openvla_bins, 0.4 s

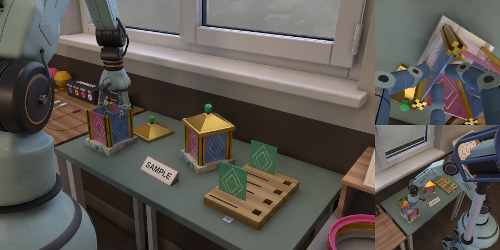R -224 -37 1136, -1 90 43, -76 -29 58, 22, tips 0 -19 147, 17 9 147, -16 10 147. Base. Camera 547, -1 -91 -41

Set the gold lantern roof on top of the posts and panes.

141 104 133 128 130 129 74 128 121 118 135 132 117 121 131 117 128 128 128
